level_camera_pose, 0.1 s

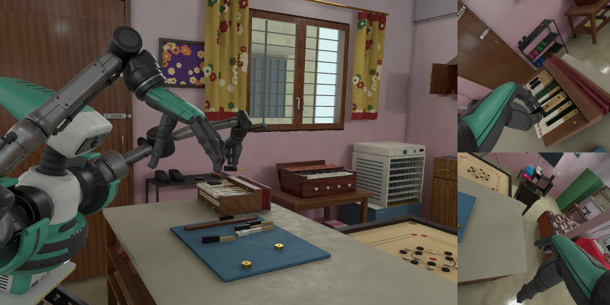R -76 108 645, 0 100 0, 100 0 -7, 96, tips 15 -12 123, 21 106 124, 4 106 125, -13 107 122, -28 104 102. L 24 260 1525, -3 100 -1, 39 0 -92, 8, tips 16 -36 125, 24 -60 126, 7 -58 126, -10 -41 59, -21 -40 54. Base. Camera 466, 0 13 99, 100 -2 0
R481527411500600500600500493096t500500500i500500500m500500500r500500500l500500500 L506565631497600499539500408008t500500500i500500500m500500500r500500500l500500500 B500500500

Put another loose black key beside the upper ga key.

L505571631497600499539500408000t501492498i499504499m500504498
